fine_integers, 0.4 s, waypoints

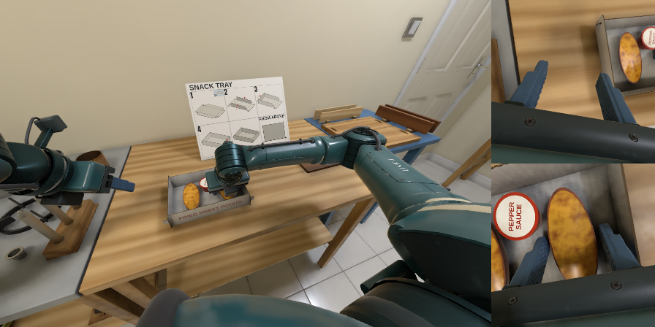R 473 -116 19, 47 -3 -88, -7 -100 -1, 62. L 461 142 144, 53 -22 -82, -39 -92 0, 60. Base. Camera 109 -33 414, 72 -30 -62, -39 -92 0
47320,-11568,1857,30363,-1041,7540,6182,46103,14225,14389,28342,-5802,8884,5952,0,0,0

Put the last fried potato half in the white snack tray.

47231,-11589,4385,30347,-1021,7578,6182,46082,14218,14422,28339,-5802,8891,5952,-3,6,0
